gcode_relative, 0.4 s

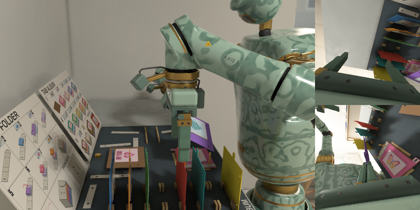R 356 -52 951, -29 85 -44, 47 -27 -84, 1. L 436 405 1021, 0 -1 -100, -1 -100 1, 110. Base. Camera 521 1000 1266, -6 -96 -26, -100 7 0

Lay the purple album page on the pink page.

T1 G91 G1 X13.3 Y-35.7 Z-42.4 A0.8 B21.8 C-0.9 S0.0
